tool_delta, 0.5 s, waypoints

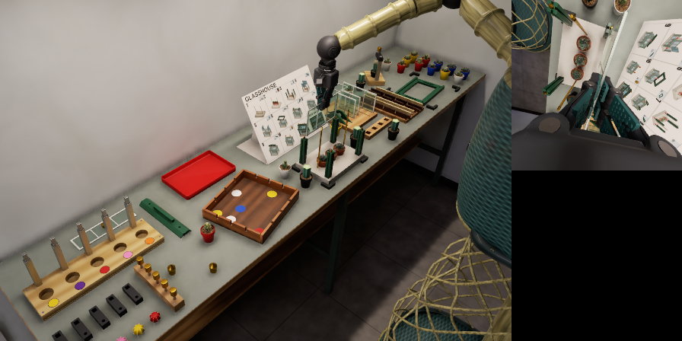R 263 871 1524, 1 100 0, -72 1 69, 2. Base. Camera 1134, 0 62 79, 100 0 0

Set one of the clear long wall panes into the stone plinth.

R500501560499500500498 B500500500
